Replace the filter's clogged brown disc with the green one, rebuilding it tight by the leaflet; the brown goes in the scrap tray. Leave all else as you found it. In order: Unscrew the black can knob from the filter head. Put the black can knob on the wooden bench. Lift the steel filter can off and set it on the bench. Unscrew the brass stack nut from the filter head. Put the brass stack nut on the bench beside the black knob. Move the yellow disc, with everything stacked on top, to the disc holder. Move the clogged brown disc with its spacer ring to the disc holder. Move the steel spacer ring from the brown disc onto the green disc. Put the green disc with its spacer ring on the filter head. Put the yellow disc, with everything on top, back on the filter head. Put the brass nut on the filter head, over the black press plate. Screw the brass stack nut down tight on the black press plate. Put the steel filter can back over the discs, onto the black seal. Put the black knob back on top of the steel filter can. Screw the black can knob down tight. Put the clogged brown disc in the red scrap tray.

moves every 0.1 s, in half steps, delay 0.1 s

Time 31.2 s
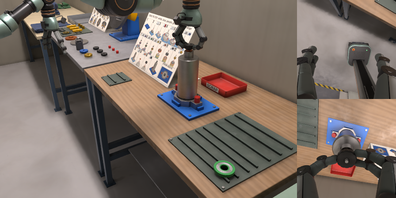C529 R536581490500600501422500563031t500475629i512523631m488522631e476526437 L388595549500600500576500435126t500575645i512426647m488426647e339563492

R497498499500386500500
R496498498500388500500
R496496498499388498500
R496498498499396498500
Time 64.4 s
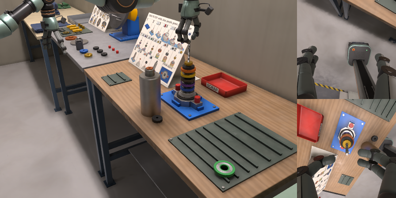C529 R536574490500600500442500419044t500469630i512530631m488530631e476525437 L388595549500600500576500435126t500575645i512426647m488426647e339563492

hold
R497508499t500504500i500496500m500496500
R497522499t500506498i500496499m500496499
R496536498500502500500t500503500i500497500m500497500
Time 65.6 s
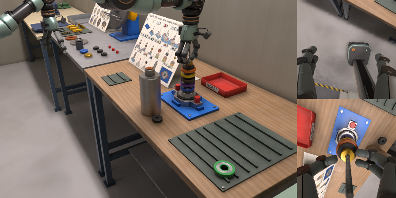C529 R536595491499600499440499420036t500473629i512526630m488526630e476522439 L388595549500600500576500435126t500575645i512426647m488426647e339563492

hold
hold
hold
hold
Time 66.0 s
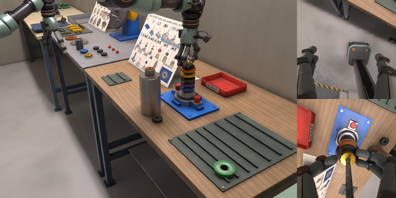C529 R536597491500600500439500421036t500473629i512526631m488526630e476521440 L388595549500600500576500435126t500575645i512426647m488426647e339563492

hold
R494496495
hold
R494496495
hold
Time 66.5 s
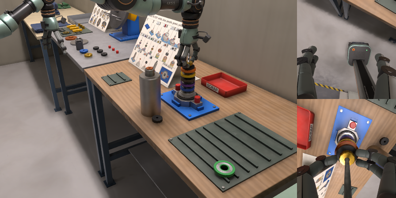C529 R536597490500600500439500421036t500473629i512526631m488526630e476523439 L388595549500600500576500435126t500575645i512426647m488426647e339563492

hold
Rt500505500i500496500m500496500
R498498497500498500500t500506500i500495500m500495500
Ri500495500
Rt500500501i500495500m500495500
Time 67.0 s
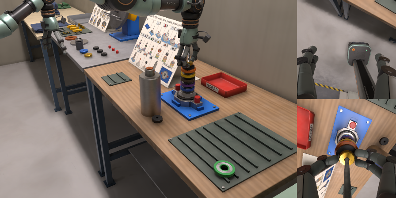C529 R536597490500600500439500420030t500477629i512523631m488523630e476523439 L388595549500600500576500435126t500575645i512426647m488426647e339563492

R495496496499498498500t500497500i500495500m500495500
R495496496499496498500t500498500i500499500m500500501
R496496498500486500500t500507496i500495497m500496498
R497496499500472500500t500515492i500489494m500490494
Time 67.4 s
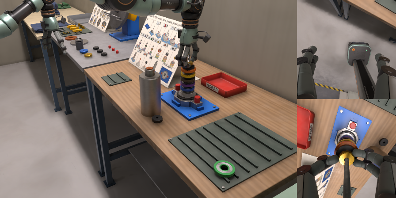C529 R536597490500600499441500419027t500476630i512520631m488520631e476523439 L388595549500600500576500435126t500575645i512426647m488426647e339563492

R496496498500438500500t500519489i500484491m500485491
R496496498502406499500t500516491m500486493
R495494496503390501500t500517491i500483492m500485493
R495494496500386500500t500516492i500484493m500485494
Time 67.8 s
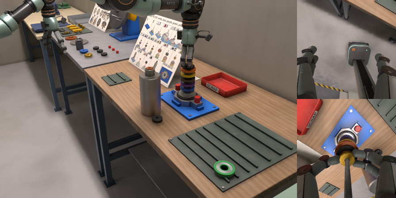C529 R536598490500600500479500402022t500480628i512519630m488518629e476523439 L389595549500600500576500435126t500575645i512426647m488426647e339563492

R496494498500386500500m500486494
R496494498500386500500t500515492i500486493m500487494
R496494498500388500500t500514493i500487494m500488495
R496496498500388500500t500513493i500488494m500489495
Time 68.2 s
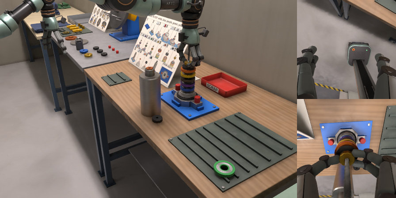C529 R535597490500600500558500418022t500479629i512518630m488518630e476523439 L388595549500600500576500435126t500575645i512426647m488426647e339563492

R496496498503388501500t500512494i500488495m500490496
R498496497503388501500t500511494i500489495
R498496497500388500500t500511495
R496496498500388500500m500491496
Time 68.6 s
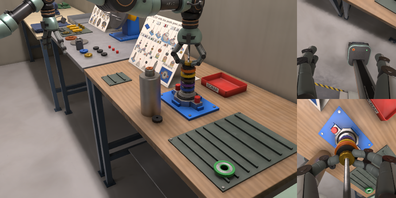C529 R535597490500600501599500487022t500479629i512518630m488518630e476524438 L388595548500600500576500435126t500575645i512426647m488426647e339563492

R496496498500386500500i500490495
R496496498500388500500
R496496498500388500500
R496496498500388500500
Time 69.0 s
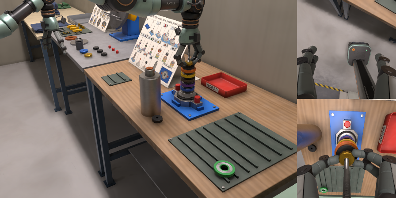C529 R536597490500600500576500564022t500479629i512518630m488518630e476523439 L388595549500600500576500435126t500575645i512426647m488426647e339563492

R496496498500388500500
R496496498500388500500
R496496498500386500500
R496496498500386500500
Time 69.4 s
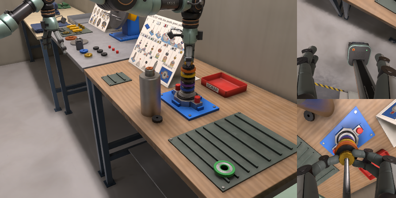C529 R536597490500600500505500600022t500479629i512518630m488518630e476523439 L388595549500600500576500435126t500575645i512426647m488426647e339563492

R496496498500388500500
R496496498500386500500
R496496498500386500500
R496496498500388500500
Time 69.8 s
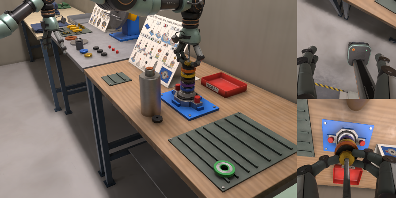C529 R536597490500600500430500571022t500479629i512518630m488518630e476523439 L388595549500600500576500435126t500575645i512426647m488426647e339563492

R496496498500390500500
R496496498500386500500
R496496498500388500500
R496496498500396500500
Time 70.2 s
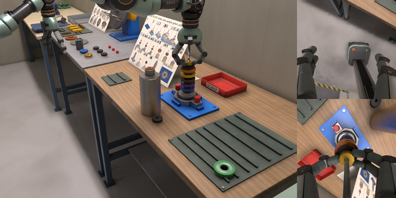C529 R536597490500600500400500497022t500479629i512518630m488518630e476523439 L388595549500600500576500435126t500575645i512426647m488426647e339563492

R496496498500434500500
R496496498500474500500
hold
hold
